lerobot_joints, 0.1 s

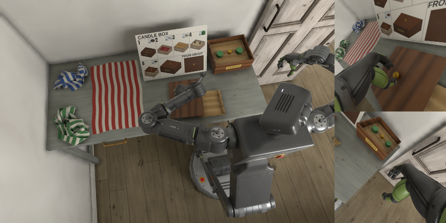R joints 101 76 -79 128 -91 86 -139, 374 -280 1031, -20 -4 -98, 96 20 -20, 55, tips 15 12 124, 24 82 126, 6 82 125, -10 40 66, -22 39 60. L joints 71 65 -78 135 50 -103 119, 391 277 898, 2 -14 -99, -61 -78 10, 34, tips 15 -22 125, 24 -72 126, 6 -71 126, -10 -41 66, -21 -39 60. Torso joints 381. Base. Camera -146 454 2052, 36 -5 -93, -17 -98 -2
{"right_j1.pos": 101.2, "right_j2.pos": 76.2, "right_j3.pos": -79.3, "right_j4.pos": 127.5, "right_j5.pos": -91.0, "right_j6.pos": 86.0, "right_j7.pos": -139.4, "right_grip.pos": 58, "right_thumb_x.pos": 15.4, "right_thumb_y.pos": 11.7, "right_thumb_z.pos": 124.2, "right_index_x.pos": 24.2, "right_index_y.pos": 82.2, "right_index_z.pos": 125.7, "right_middle_x.pos": 5.8, "right_middle_y.pos": 81.7, "right_middle_z.pos": 125.4, "right_ring_x.pos": -9.7, "right_ring_y.pos": 40.0, "right_ring_z.pos": 66.0, "right_little_x.pos": -21.5, "right_little_y.pos": 38.6, "right_little_z.pos": 59.6, "left_j1.pos": 71.0, "left_j2.pos": 64.9, "left_j3.pos": -77.8, "left_j4.pos": 134.9, "left_j5.pos": 50.3, "left_j6.pos": -102.9, "left_j7.pos": 119.0, "left_grip.pos": 36, "left_thumb_x.pos": 15.1, "left_thumb_y.pos": -22.0, "left_thumb_z.pos": 124.6, "left_index_x.pos": 23.7, "left_index_y.pos": -71.6, "left_index_z.pos": 125.8, "left_middle_x.pos": 6.5, "left_middle_y.pos": -71.2, "left_middle_z.pos": 125.5, "left_ring_x.pos": -9.8, "left_ring_y.pos": -40.8, "left_ring_z.pos": 65.6, "left_little_x.pos": -21.4, "left_little_y.pos": -39.0, "left_little_z.pos": 59.6, "t1.pos": 380.9, "forward.pos": 0.0, "left.pos": 0.0, "turn_left.pos": 0.0}

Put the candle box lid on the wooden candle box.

{"right_j1.pos": 101.2, "right_j2.pos": 76.2, "right_j3.pos": -79.3, "right_j4.pos": 127.5, "right_j5.pos": -91.0, "right_j6.pos": 86.0, "right_j7.pos": -139.4, "right_grip.pos": 58, "right_thumb_x.pos": 15.4, "right_thumb_y.pos": 11.6, "right_thumb_z.pos": 124.2, "right_index_x.pos": 24.2, "right_index_y.pos": 81.6, "right_index_z.pos": 125.7, "right_middle_x.pos": 5.8, "right_middle_y.pos": 81.8, "right_middle_z.pos": 125.4, "right_ring_x.pos": -9.8, "right_ring_y.pos": 39.9, "right_ring_z.pos": 65.7, "right_little_x.pos": -21.3, "right_little_y.pos": 38.5, "right_little_z.pos": 59.5, "left_j1.pos": 70.6, "left_j2.pos": 64.7, "left_j3.pos": -78.1, "left_j4.pos": 134.8, "left_j5.pos": 49.8, "left_j6.pos": -102.7, "left_j7.pos": 119.2, "left_grip.pos": 36, "left_thumb_x.pos": 15.2, "left_thumb_y.pos": -22.0, "left_thumb_z.pos": 124.7, "left_index_x.pos": 23.6, "left_index_y.pos": -71.6, "left_index_z.pos": 125.8, "left_middle_x.pos": 6.4, "left_middle_y.pos": -71.3, "left_middle_z.pos": 125.5, "left_ring_x.pos": -9.8, "left_ring_y.pos": -40.7, "left_ring_z.pos": 65.7, "left_little_x.pos": -21.2, "left_little_y.pos": -39.1, "left_little_z.pos": 59.7, "t1.pos": 380.9, "forward.pos": 0.0, "left.pos": -0.1, "turn_left.pos": 0.0}
